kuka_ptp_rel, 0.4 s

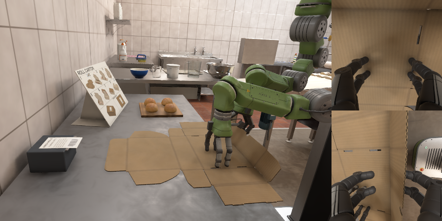R joints -25 -44 80 67 139 110 -12, 426 -63 32, 24 0 -97, -97 -1 -24, 50, tips 18 -32 131, 18 35 132, -18 35 132, -18 -32 130. L joints -16 9 39 53 45 -125 -29, 543 63 -2, 1 -2 -100, -1 100 -2, 90, tips 19 57 148, 18 -49 148, -18 -48 149, -18 60 148. Torso joints 710. Base. Camera 846 730 404, -14 -93 -33, -99 13 5

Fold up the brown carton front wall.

R: PTP_REL {A1 2.44, A2 9.64, A3 -1.93, A4 -7.38, A5 0.44, A6 0.16, A7 -2.48}
R: GRIP(44.8)
R: SET_index({index_x 0.0, index_y -1.4, index_z -0.8})
R: SET_middle({middle_x 0.0, middle_y -1.8, middle_z -0.9})
L: PTP_REL {A1 0.03, A2 -0.04, A3 0.01, A4 0.05, A5 0.03, A6 -0.02, A7 -0.01}
L: GRIP(106.8)
L: SET_thumb({thumb_x -0.9, thumb_y 1.3, thumb_z -0.6})
L: SET_index({index_x 0.0, index_y -2.9, index_z -1.0})
L: SET_middle({middle_x 0.0, middle_y -3.7, middle_z -0.8})
L: SET_ring({ring_x 0.0, ring_y 4.7, ring_z -0.3})
